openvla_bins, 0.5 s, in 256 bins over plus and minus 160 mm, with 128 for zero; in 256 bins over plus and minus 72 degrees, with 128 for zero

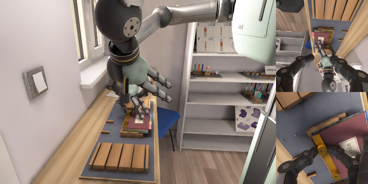R -45 88 788, 0 93 38, 90 16 -40, 15, tips 0 -16 144, 23 85 143, 0 16 147, -23 78 145. L -18 4 467, 6 54 84, -100 -3 9, 30, tips 0 25 145, 23 -103 129, 0 -23 146, -23 -102 129. Base. Camera 455, 0 -92 -38

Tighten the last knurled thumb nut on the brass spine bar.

129 127 127 128 118 124 48 128 122 128 128 128 128 128 134 128 128 131 127 128 128 128 128 128 128 61 128 128 128 128 128 128 128 128 128 128 128 128 128 128 128
